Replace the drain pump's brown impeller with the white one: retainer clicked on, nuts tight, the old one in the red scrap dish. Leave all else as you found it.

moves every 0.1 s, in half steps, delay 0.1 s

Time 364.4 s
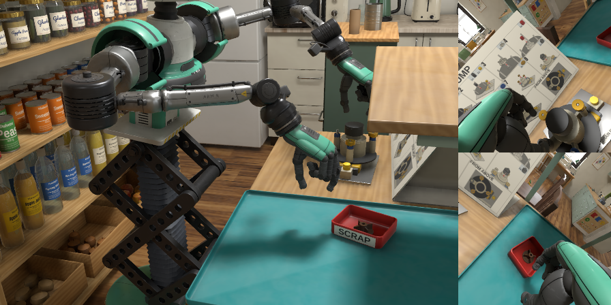C523 R538612471500600500596500472024t515519625i515575625m506543574r490540566l479539559e431559462 L576599554501600499416501555029t515484625i515423625m507457574r490460566l478461560e541541653

L452504546502460502500
L456504543500460500500
L463510540502460502500
L465520534502462502500e501494494
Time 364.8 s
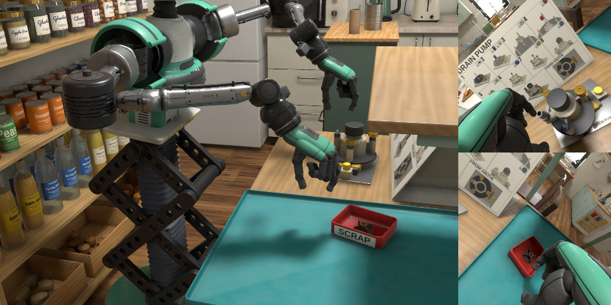C523 R538612471500600500596500472024t515519625i515575625m506543574r490540566l479539559e431559462 L566600563501600499404501528029t515484625i515423625m507457574r490460566l478461560e540541657

L472536527502462502500
L477548519502460502500
L484558512502460502500
L489566509502460500500
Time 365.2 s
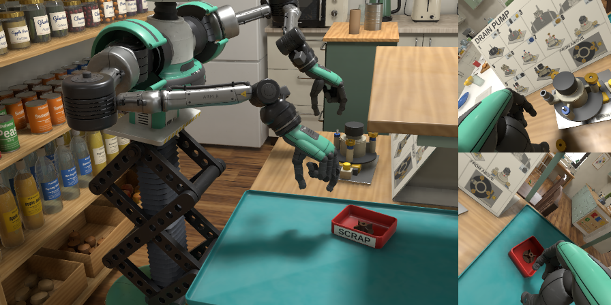C523 R538612471500600500596500472024t515519625i515575625m506543574r490540566l479539559e431559462 L561607568500600499400500500029t515484625i515423625m507457574r490460566l478461560e541543652

L493570507502460500500e511528457
L495568505500460500500e509532457
L496560503500466500500e507530461
L496550503502472500500
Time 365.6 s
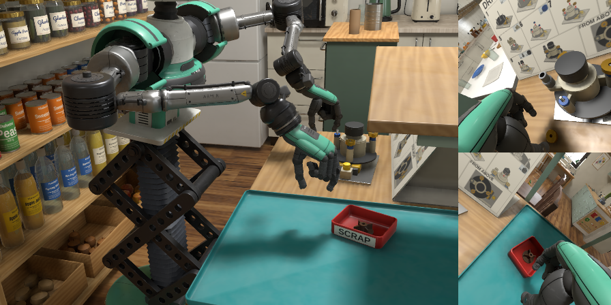C523 R538612471500600500596500472024t515519625i515575625m506543574r490540566l479539559e431559462 L560622570500600500404500472029t515484625i515423625m507457574r490460566l478461560e543549644

L498528502500484500500
L498510502500494500500
hold
hold
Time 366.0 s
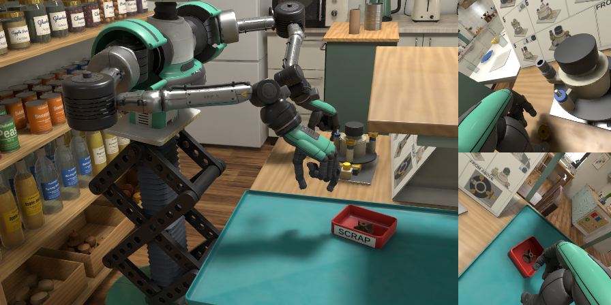C523 R538612471500600500596500472024t515519625i515575625m506543574r490540566l479539559e431559462 L559627570500600500407500463029t515484625i515423625m507457574r490460566l478461560e544551641

L498518502t500496500i500502500
L498536502t500491500i500508500
L498534502t500487500i500511500
L500516502t500488499i500511500
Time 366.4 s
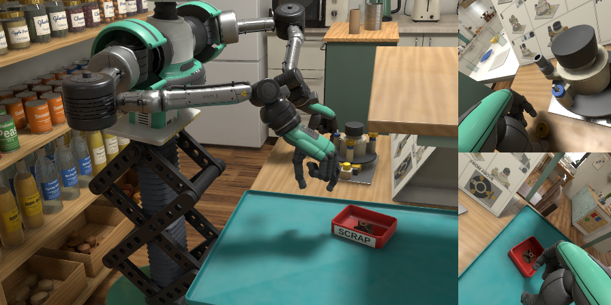C523 R538612471500600500596500472024t515519625i515575625m506543574r490540566l479539559e431560462 L559631570500600500407500463021t515478625i515428625m507457574r490460566l478461560e544554641

Lt500498499i500501500
Lt500494499i500506499m500500499r500500499l501500499
Lt501489497i502511497m500500497r500500497l501500497
Lt501487496i502513496
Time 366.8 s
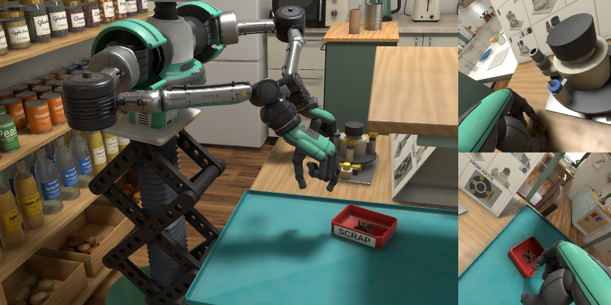C523 R538612471500600500596500472024t515519625i515575625m506543574r490540566l479539559e431559462 L559633570500600500407500463010t515471624i515434625m507457573r491460565l479461559e544555641

Lm500500497r500500497l501500497
Lt500487497i501513497m500500497r500500497l501500497
Li501512497m500500497
L500496500500498500500t501488497m500500497r499500497l500500498
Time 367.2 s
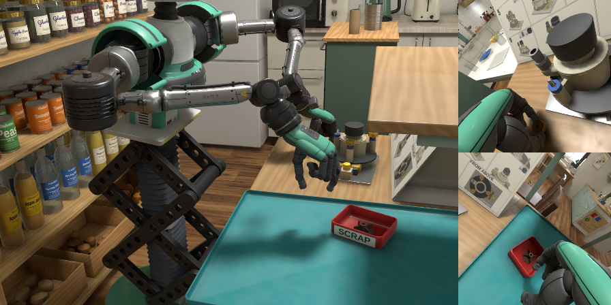C523 R538612471500600500596500472024t515519625i515575625m506543574r490540566l479539559e431559462 L559633570500600500407500463008t515470624i515435625m507456569r491460561l480461555e544555641

L500474500500492500500
L500450498500486500500i502513496m500500497r500499498l500499498e499476496
L500432496500476500500e498470488
L501424494500468500500m500500497r500499498l500499498e497470479
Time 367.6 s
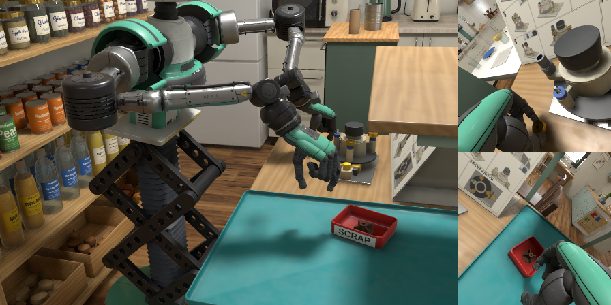C523 R538612471500600500596500472024t515519625i515575625m506543574r490540566l479539559e431559462 L559626570500600500410500456008t516470624i515435625m507456566r490460558l479460553e544551640

L503418490500464500500e495466473
L506418483500462500500e491448463
L514428471500458502500m500499499r499498499l500499499e485442444
L519442458502458500500e479446429
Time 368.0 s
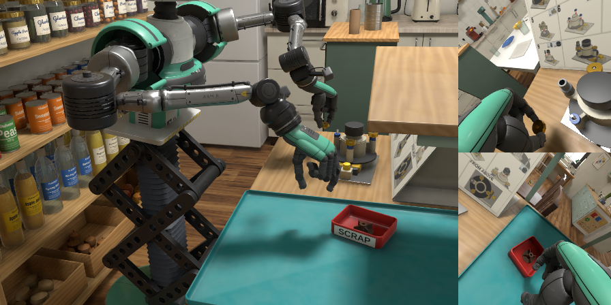C523 R538612471500600500596500472024t515519625i515575625m506543574r490540566l479539559e431559462 L560609568500600500425500434008t516470624i515435625m507456563r490459557l479459552e542541632

L526466441502460500500e475470408
L529488433500462500500e476502400
L523516448500470500500e483524427
L512532471498480500500e491528457
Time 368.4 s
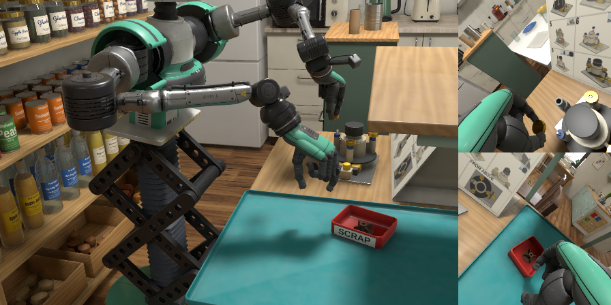C523 R538612471500600500596500472024t515519625i515575625m506543574r490540566l479539559e431559462 L565604555499600501446500416009t516470624i515435625m507455563r490458556l478459551e537540614

L505530493e498518484
hold
L500500502500500498500t499488496r500499500
hold
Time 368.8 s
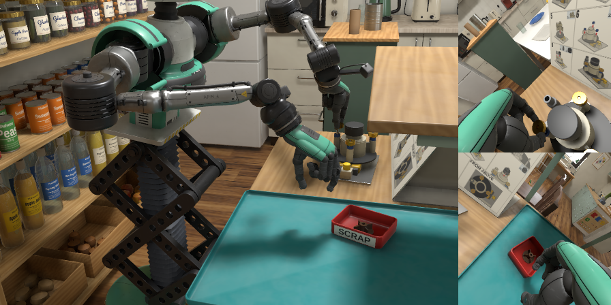C523 R538612471500600500596500472024t515519625i515575625m506543574r490540566l479539559e431559462 L566609554500600500452500413009t516470624i515435625m507455563r490457556l478459551e537542612

hold
L498502504
L495506507
L495508505
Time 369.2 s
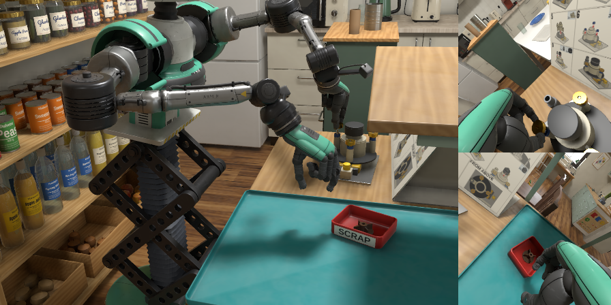C523 R538612471500600500596500472024t515519625i515575625m506543574r490540566l479539559e431559462 L566609554500600500452500412009t514470624i515436625m507455563r490457556l478459551e537542612

L498508502
L500508500
L500508500
hold
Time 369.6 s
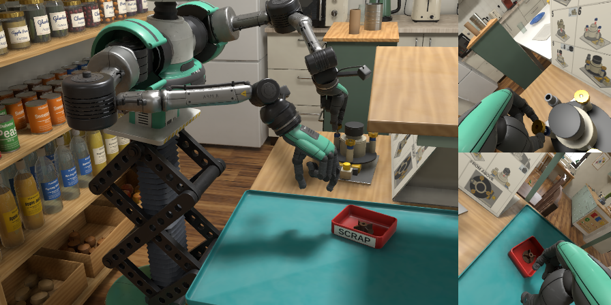C523 R538612471500600500596500472024t515519625i515575625m506543574r490540566l479539559e431559462 L565610554500600500452500413009t514469623i515435625m507455563r490457556l478459551e537543613

hold
L500500500t502488497
L500496500
L500496500
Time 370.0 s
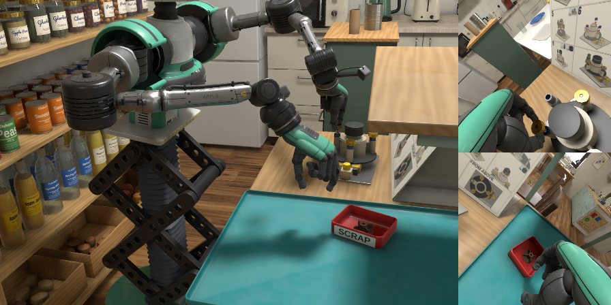C523 R538612471500600500596500472024t515519625i515575625m506543574r490540566l479539559e431559462 L565610554500600500452500413009t514469624i515435625m507455563r490457556l478459551e537543613

hold
hold
hold
hold
L500502498
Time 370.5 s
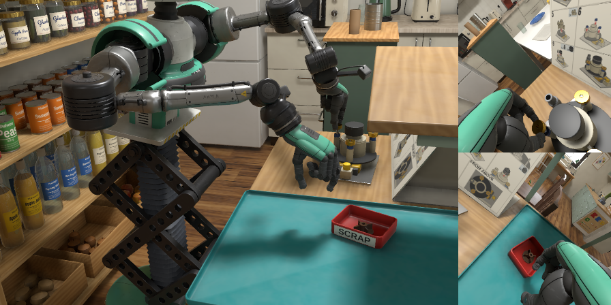C523 R538612471500600500596500472024t515519625i515575625m506543574r490540566l479539559e431559462 L565610554500600500452500413009t515470624i515436625m507455563r490457556l478459551e537542613

L500504498
L500506500
L500508502
hold
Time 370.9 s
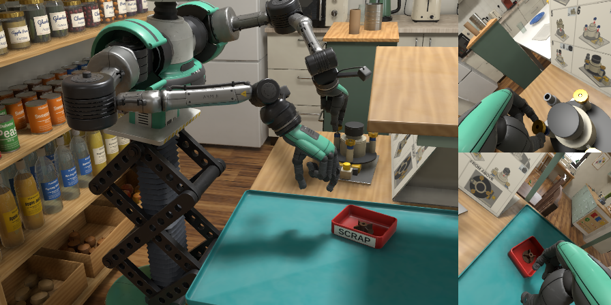C523 R538612471500600500596500472024t515519625i515575625m506543574r490540566l479539559e431559462 L565611554500600500451500413009t515470624i515436625m507455563r490457556l478459551e537543612

hold
hold
L500506500
L500510500500506500500
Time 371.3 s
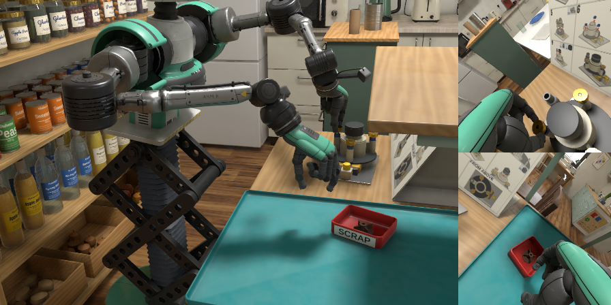C523 R538612471500600500596500472024t515519625i515575625m506543574r490540566l479539559e431559462 L565611554500600500452500413009t515470624i515436625m507455563r490457556l478459551e537543612

L500508500500544500500
L502504500500584500500e511468554
L500504500500604500500
L500502500500610500500
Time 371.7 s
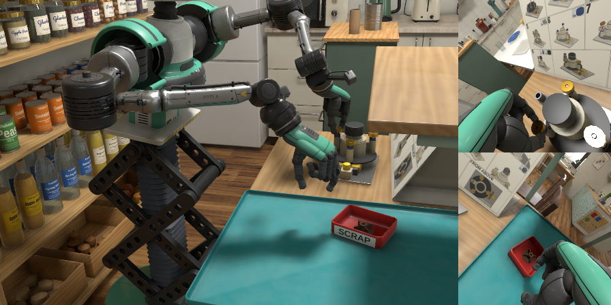C523 R538612471500600500596500472024t515519625i515575625m506543574r490540566l479539559e431559462 L565612554500600500417500445009t515470624i515436625m507455563r490457556l478459551e539539621

L500504500500610500500e513480592
L500502500500604500500
L498502500500566500500
L498502500500528500500
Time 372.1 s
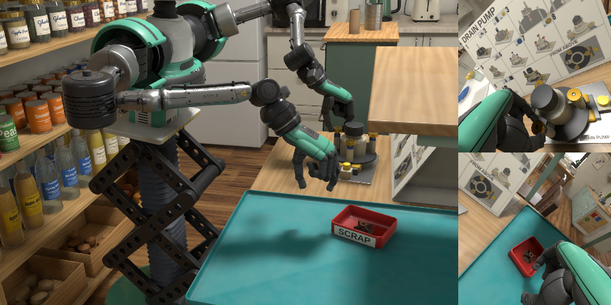C523 R538612471500600500596500472024t515519625i515575625m506543574r490540566l479539559e431559462 L566612554500600500400500508009t516470624i515436625m507455563r490457556l478459551e541536637

hold
hold
L500502500500498500500t500490498i501509498
L500500500500496502500t500497499i500503499
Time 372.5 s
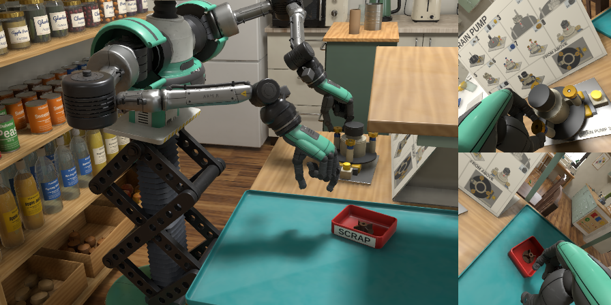C523 R538612471500600500596500472024t515519625i515575625m506543574r490540566l479539559e431559462 L566612554500600500401500510009t515470624i515436625m507455563r490457556l478459551e541536638

Lt500501500i500499500
L500502500500492500500t500501500i500499500
L500502500500468500500t500502500i500499500e496496469
L500500500500440500500i500499500
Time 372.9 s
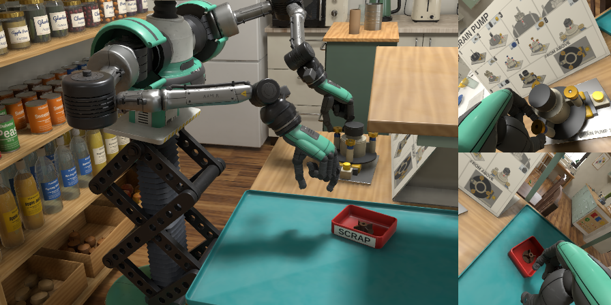C523 R538612471500600500596500472024t515519625i515575625m506543574r490540566l479539559e431559462 L566613554499600500400499500012t515472624i515433625m507455563r490457556l478459551e541536636

L500498498500424500500
L500498504500424500500
L506498531500452500500i500501500e498500484
L506498551500482500500t500501500m500500502r500501501l500501501e502490531
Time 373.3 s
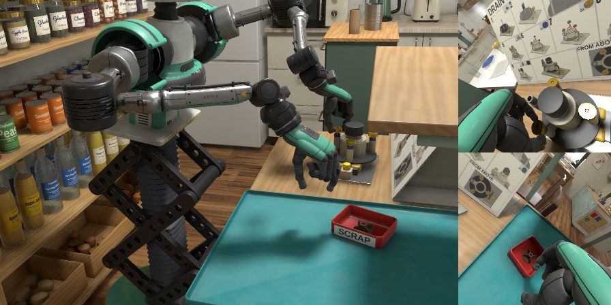C523 R538612471500600500596500472024t515519625i515575625m506543574r490540566l479539559e431560462 L566613556499600500411499455015t515474624i515433625m507455563r490457556l478459551e540538626

L480494530
L451498488
L472500462i500499500m500499503r500502503l501501503
L512500455502500500500m499501507r500501506
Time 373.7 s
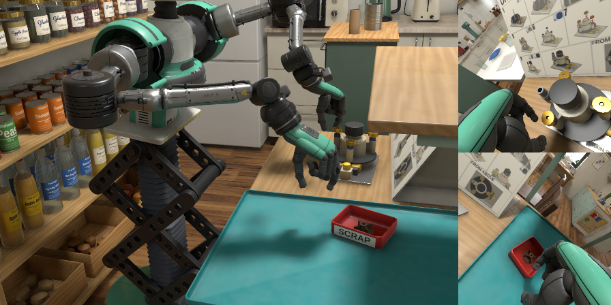C523 R538612471500600500596500472024t515519625i515575625m506543574r490540566l479539559e431559462 L561612557500600500411500454014t515474624i515434625m507455565r490459558l478460553e540537626

L526500453i500499500r500501505
L520498450r500500504l500500502
L535500478m500500502
L553500515t500501500i501507499r500500502l500500502e504500515
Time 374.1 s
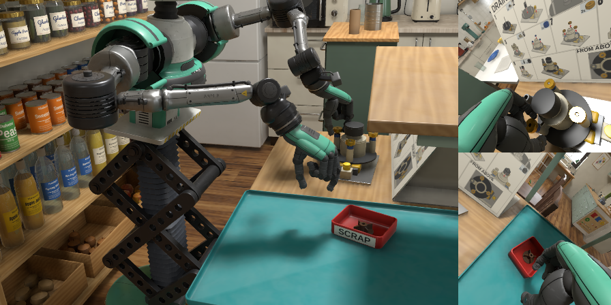C523 R538612471500600500596500472024t515519625i515575625m506543574r490540566l479539559e431559462 L566612549499600501411500453015t515474624i515431625m506457571r490459564l478460556e539540619

L529498538i500502500m500500502e508492535
L489498543i500500501m500500502r500500502l501500502e505484539
L474500549i500498500
L477500554t492498500i500499500l500500502
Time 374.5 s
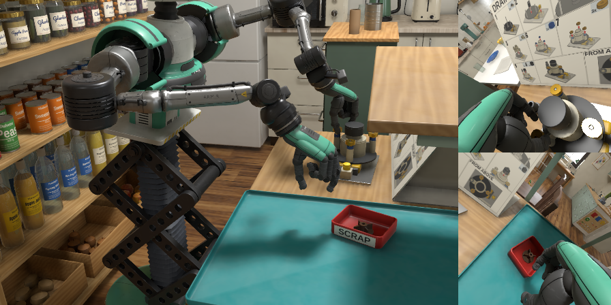C523 R538612471500600500596500472024t515519625i515575625m506543574r490540566l479539559e431559462 L568612556500600499411500454022t522481625i515432626m506457574r490459566l479461558e540538626

L462502528t490492499l500500501
L447500487t495492499
L472500462t500498500
L511500457t502501500
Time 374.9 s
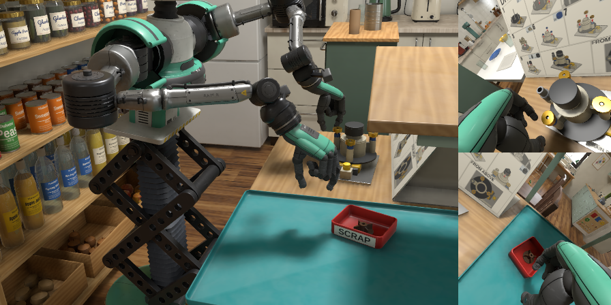C523 R538612471500600500596500472024t515519625i515575625m506543574r490540566l479539559e431559462 L561612557500600500411500454014t513473624i515432625m506457574r490459566l478461559e540537626

L524500453l500500501
L520498450
L535500478i501506499e496504483
L552500517i501506499e504500513
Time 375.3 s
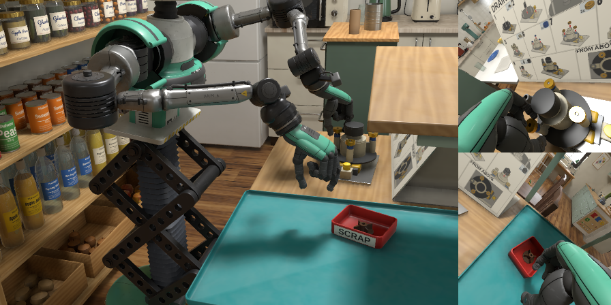C523 R538612471500600500596500472024t515519625i515575625m506543574r490540566l479539559e431559462 L566613549499600501411500454016t515475624i515431626m506457574r490459566l478461560e539540619

L529498538e508492535
L489498543i499500500
L474500549i499498500
L483500556t493497500
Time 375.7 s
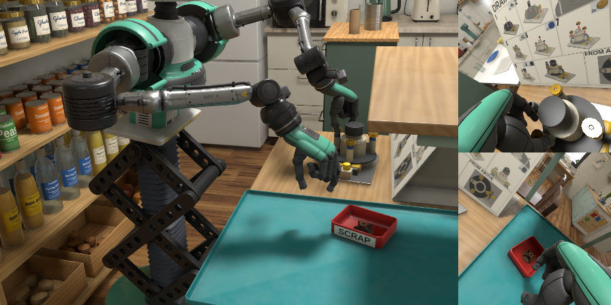C523 R538612471500600500596500472024t515519625i515575625m506543574r490540566l479539559e431559462 L568612556500600500411500454022t522481625i515432625m506457574r490459566l478461560e540538626

L496500544t491492499
L501500520t495491499
Lt500498499
Lt502501500
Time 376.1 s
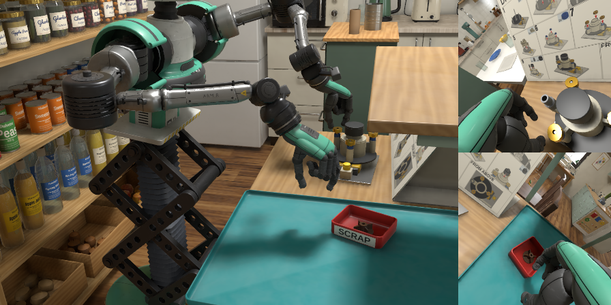C523 R539612471500600500596500472024t515519625i515575625m506543574r490540566l479539559e431559462 L567612562500600500411500454014t513473624i515432625m506457574r490459566l478461560e541537632

hold
hold
L468500484
L444500467
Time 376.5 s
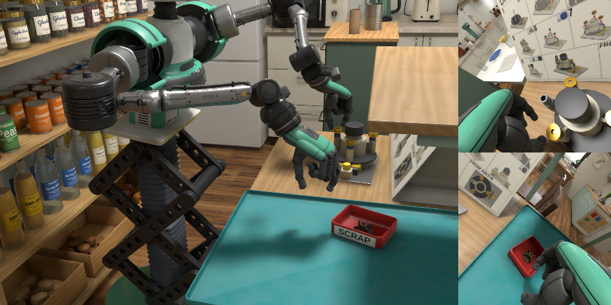C523 R538612471500600500596500472024t515519625i515575625m506543574r490540566l479539559e431559462 L565612561500600500411500454015t515474624i515432625m506457574r490459566l478461560e541537630

L467500458e493498461
L511500459e493502463
L526500455
L522498450i501503500
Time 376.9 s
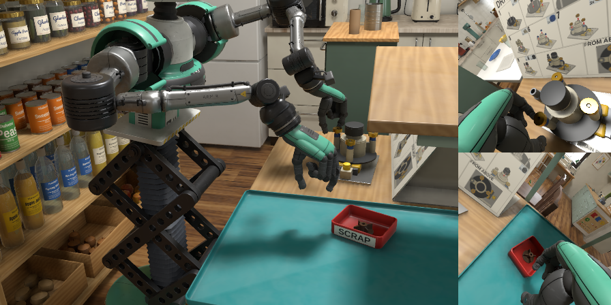C523 R538612471500600500596500472024t515519625i515575625m506543574r490540566l479539559e431559462 L564612553500600500412500453018t515475624i514426626m506457574r490459566l478461560e539538622

L537500478i501507500
L553500515i501507499
L529500538i500502500
L487500543
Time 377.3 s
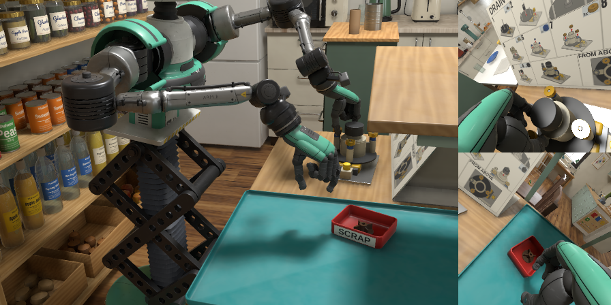C523 R538612471500600500596500472024t515519625i515575625m506543574r490540566l479539559e431559462 L571613552499600500411499454015t516475624i515433625m506457574r490459566l478461560e540540622

L474500549i500498500e504482545
L479500554t493498500
L464500528t492493499
L447500487t496493499
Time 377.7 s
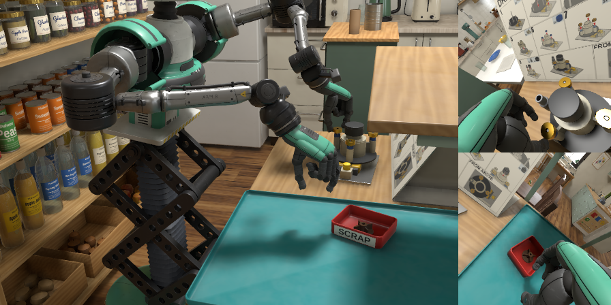C523 R538612471500600500596500472024t515519625i515575625m506543574r490540566l479539559e431559462 L565613560500600500411500453017t514476625i515432625m506457574r490459566l478461560e540537630

L471500462t500498499
L512500455t502500500
L524500453
L520498450
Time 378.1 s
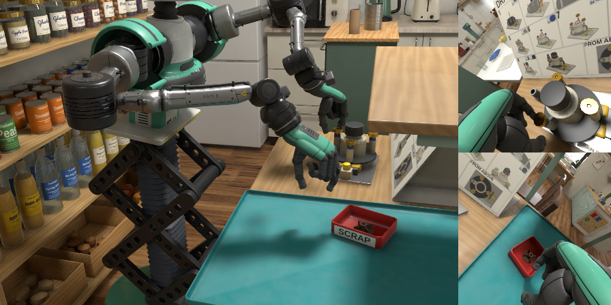C523 R538612471500600500596500472024t515519625i515575625m506543574r490540566l479539559e431559462 L564613552500600501412500453018t515474624i514426626m506457574r490459566l478461560e539539622

L535500478i501506499e496504483
L552500517i500507499e504500513
L534498535i501501501e508492535
L491502541i500499501e507490539
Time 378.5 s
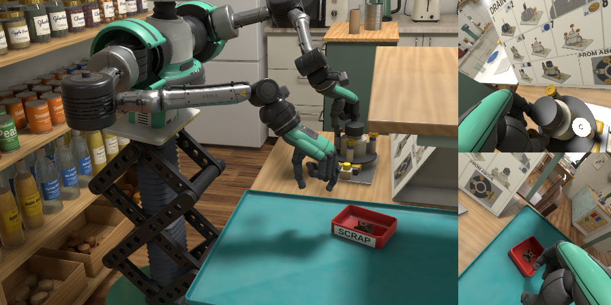C523 R538612471500600500596500472024t515519625i515575625m506543574r490540566l479539559e431559462 L570613552499600500412500453015t517475625i515433625m506457574r490459566l478461560e540539622

L476500549e506486547
L477500554t493498500
L462500528t491493499
L447500487t495493499
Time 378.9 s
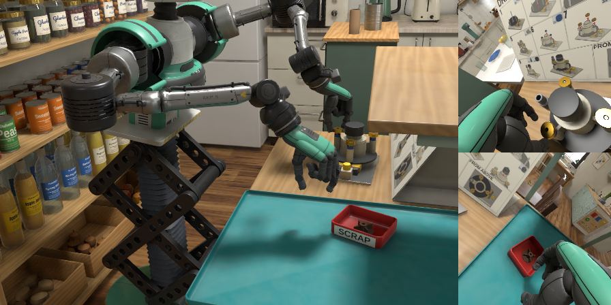C523 R538612471500600500596500472024t515519625i515575625m506543574r490540566l479539559e431560462 L565613560500600500411500453016t514476625i515432626m506457574r490459566l478461560e540537630

L472500462t500498500
L511500457t502500500
L524500453t502501500
L520498450e490506454
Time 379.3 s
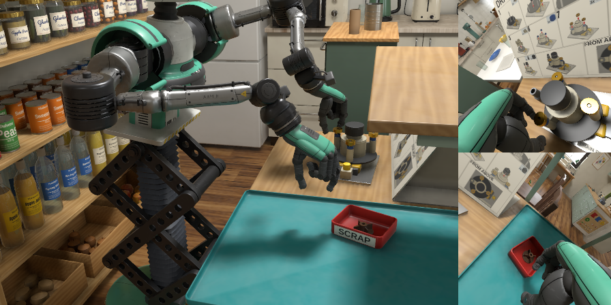C523 R538612471500600500596500472024t515519625i515575625m506543574r490540566l479539559e431560462 L564613553500600501412500453017t514474624i514426626m506457574r490459566l478461560e539539622

L537500478i501507499
L553500515i501508498
L532498534
L493502541i500498500
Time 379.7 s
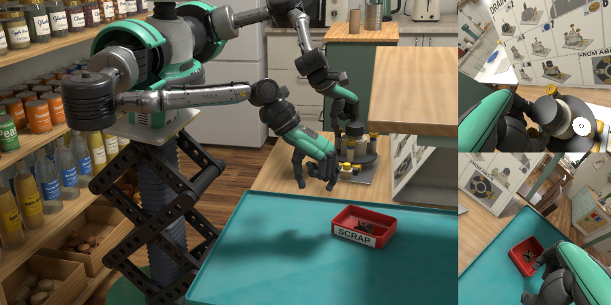C523 R538612471500600500596500472024t515519625i515575625m506543574r490540566l479539559e430559462 L570613552499600500411500453015t517476625i516435624m506457574r490459566l478461560e540540622

L478502550i499497501
L485500557
L495498542t495493499
L500498518
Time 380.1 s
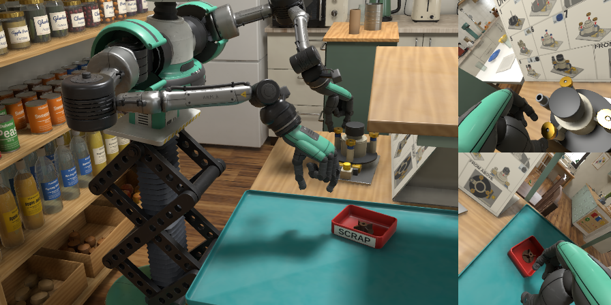C523 R538612471500600500596500472024t515519625i515575625m506543574r490540566l479539559e431559462 L567613561500600500411500454016t515475625i515432625m506457574r490459566l478461560e541538631

Lt500499500
hold
hold
hold
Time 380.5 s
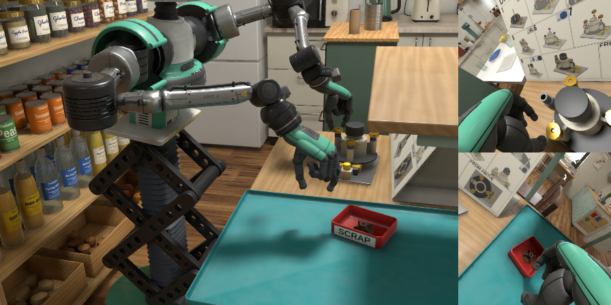C523 R538612471500600500596500472024t515519625i515575625m506543574r490540566l479539559e431559462 L567613561500600500411500454015t515474624i515432625m506457574r490459566l478461560e541538631

L469500486e496492483
L447500469500502500500e492492465
L473500458
L513498457
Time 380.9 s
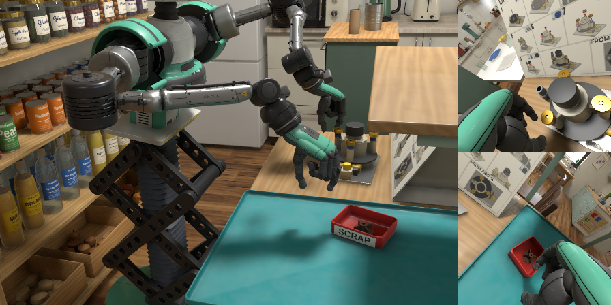C523 R538612471500600500596500472024t515519625i515575625m506543574r490540566l479539559e431559462 L561613557500600500411500454015t515474624i515432625m506457574r490459566l478461560e540537626

L524500455
L520500450498502500500
L537500478i501506499
L553500515i501507499
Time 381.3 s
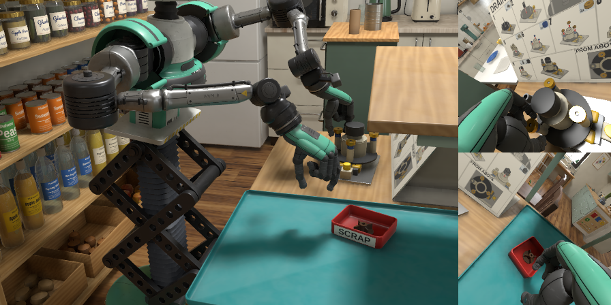C523 R538612471500600500596500472024t515519625i515575625m506543574r490540566l479539559e431559462 L567613550499600501411500454015t515474625i514431625m506457574r490459566l478461560e539540619

L532498534
L491502543i500501500e505486537
L475500551i500499500e504480547
L479500556t493497499
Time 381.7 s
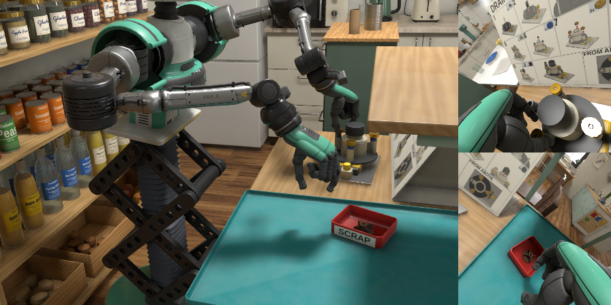C523 R538612470500600500596500472024t515519625i515575625m506543574r490540566l479539559e431559462 L568613556500600499411500455021t521481625i515433625m506457574r490459566l478461560e540538627

L464500528t492492498i500499500
L447500485
L471500462t500499500
L511500457t501501501
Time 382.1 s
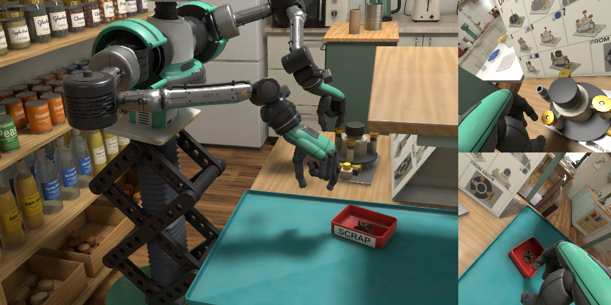C523 R538612471500600500596500472024t515519625i515575625m506543574r490540566l479539559e431560462 L561613557500600500411500455014t514474624i515432625m506457574r490459566l478461560e540538626

L524500453
L520498450e490506454
L535500478i501506500
L553500515i501507499
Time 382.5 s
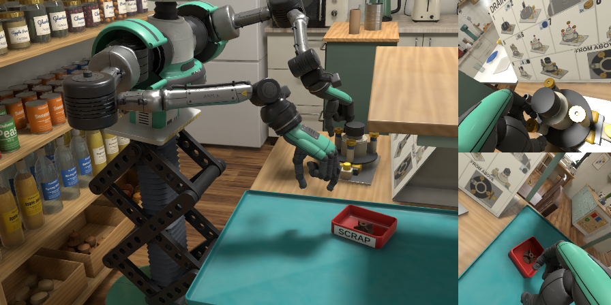C523 R539612471500600500596500472024t515519625i515575625m506543574r490540566l479539559e431559462 L567613550499600501411500454015t515475625i515433625m506457574r490459566l478461560e539539619

L532500534
L495502540i500497501
L480500550
L481500554t495496499
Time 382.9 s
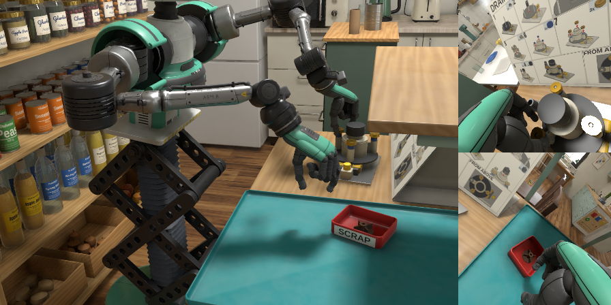C523 R538613470500600500596500472024t515519625i515575625m506543574r490540566l479539559e431559462 L568613556500600500411499455021t519481626i515433626m506457574r490459566l478461560e541539627

L462498528t495492498e500486518
L445498487e494490481
L471500462t500499500e493500459
L512500455
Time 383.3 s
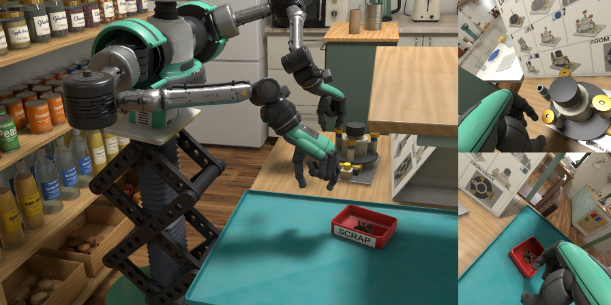C523 R538612471500600500596500472024t515519625i515575625m506543574r490540566l479539559e431560462 L561613557500600500411500455014t514473624i515432626m506457574r490459566l478461560e540537626

L524500453
L515498447t501501500i501502499
L503500460
Li501509498
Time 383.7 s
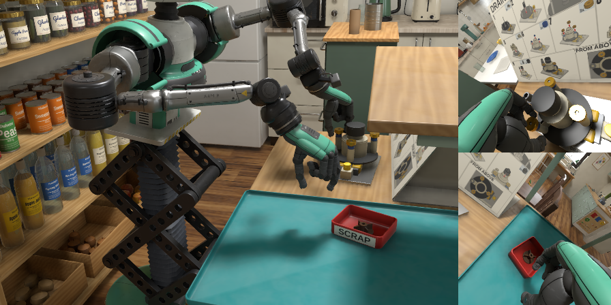C523 R539612471500600500596500472024t515519625i515575625m506543574r490540566l479539559e431560462 L565613548499600501411500454017t515475624i514428626m506457574r490459566l478461560e539540618

Li501506499
Li501506499
L506500501
L531500514500502500500i501505499
